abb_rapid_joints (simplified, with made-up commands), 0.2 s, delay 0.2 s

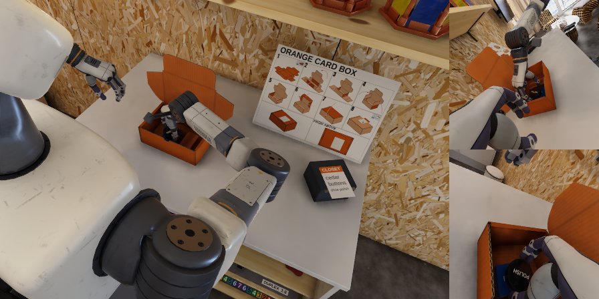R joints 62 5 -86 76 51 -49 20, 534 159 41, 0 0 -100, 55 83 0, 57, tips 15 10 124, 24 82 126, 7 82 126, -10 42 56, -22 42 51. L joints 36 82 -49 105 122 -50 -63, 461 335 156, 7 -16 -98, -41 89 -18, 35, tips 15 -21 124, 24 -72 126, 6 -72 126, -10 -40 66, -22 -39 59. Torso joints 691. Base. Camera -32 -313 823, 58 27 -77, 50 -86 8
T_ROB_R: MoveAbsJ [62.2,4.6,-86.1,76.0,50.7,-49.4,20.1], v10, fine, tool0;
T_ROB_R: g_MoveTo 57.3;
T_ROB_R: Set_thumb [15.0,9.7,124.4];
T_ROB_R: Set_index [23.8,81.7,125.6];
T_ROB_R: Set_middle [6.5,82.4,125.5];
T_ROB_R: Set_ring [-9.7,42.4,56.2];
T_ROB_R: Set_little [-22.0,42.1,51.2];
T_ROB_L: MoveAbsJ [36.3,82.3,-49.0,104.9,122.3,-50.4,-62.9], v10, fine, tool0;
T_ROB_L: g_MoveTo 35.2;
T_ROB_L: Set_thumb [15.4,-21.4,123.9];
T_ROB_L: Set_index [23.5,-71.7,125.6];
T_ROB_L: Set_middle [5.9,-71.7,125.6];
T_ROB_L: Set_ring [-10.0,-39.9,66.5];
T_ROB_L: Set_little [-21.6,-39.5,59.3];
Set_torso [690.8];
Set_base [0.0,0.0,0.0];

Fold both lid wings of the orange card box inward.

T_ROB_R: MoveAbsJ [66.7,8.9,-84.4,85.4,53.3,-55.0,23.0], v200, fine, tool0;
T_ROB_R: g_MoveTo 67.3;
T_ROB_R: Set_thumb [15.0,5.0,124.4];
T_ROB_R: Set_index [23.8,88.1,125.6];
T_ROB_R: Set_middle [6.5,88.3,124.9];
T_ROB_R: Set_ring [-9.7,40.5,62.3];
T_ROB_R: Set_little [-20.7,38.6,56.8];
T_ROB_L: g_MoveTo 35.1;
T_ROB_L: Set_thumb [15.5,-21.5,123.9];
T_ROB_L: Set_middle [6.6,-71.1,125.3];
T_ROB_L: Set_ring [-10.0,-39.8,66.4];
T_ROB_L: Set_little [-21.4,-39.5,59.4];
